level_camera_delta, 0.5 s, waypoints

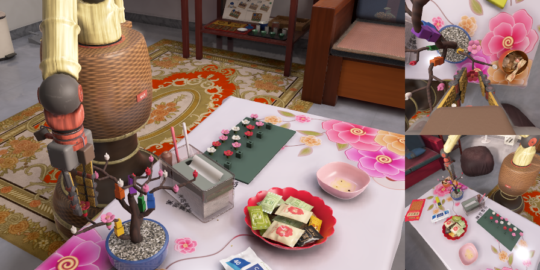R -286 641 773, 0 100 1, -40 1 -92, 28. Base. Camera 855, -1 51 86, 100 1 0

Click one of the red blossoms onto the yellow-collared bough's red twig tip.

R500513503500500499494 B500500500
